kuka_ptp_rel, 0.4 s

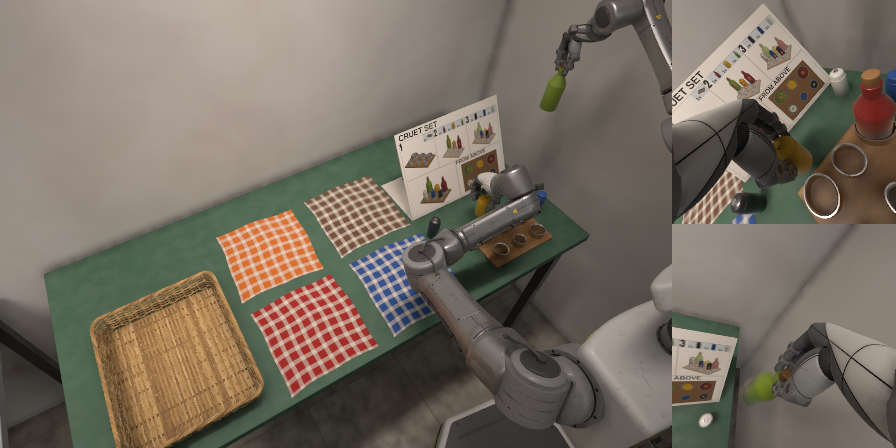R joints 95 51 -44 34 -124 87 -162, 822 -395 442, -3 1 -100, 93 -36 -4, 13, tips 16 33 134, 25 62 135, 6 63 135, -11 58 131. L joints 69 14 -64 91 33 -87 72, 673 -127 123, 0 0 -100, -98 19 0, 39, tips 14 -23 134, 25 -78 135, 7 -78 135, -11 -73 131. Torso joints 689. Base. Camera -28 629 1165, 59 -21 -78, -36 -93 -1

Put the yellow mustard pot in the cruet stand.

R: GRIP(0.6)
R: SET_thumb({thumb_x 0.0, thumb_y 0.0, thumb_z 0.9})
L: PTP_REL {A1 1.02, A2 -4.92, A3 -0.90, A4 -1.76, A5 -1.26, A6 -2.09, A7 2.52}
L: GRIP(24.1)
